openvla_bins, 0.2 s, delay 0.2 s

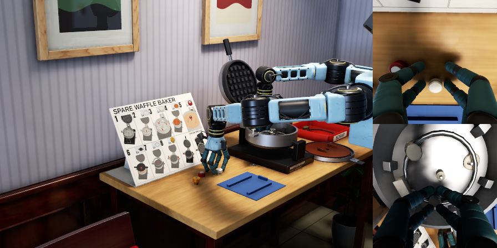R 317 14 1837, -1 96 27, 42 25 -87, 1, tips 19 -8 131, 19 10 131, -19 9 131, -19 -10 131. L 112 172 1724, -1 96 28, 71 -19 68, 32, tips 19 24 131, 19 -24 131, -19 -24 131, -19 24 131. Base. Camera 664, 1 -96 -28

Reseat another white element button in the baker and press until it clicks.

128 132 129 128 128 128 0 128 132 126 128 123 125 128 124 125 128 132 125 128 128 128 128 128 128 75 128 128 128 128 128 128 128 128 128 128 128 128 128 128 128
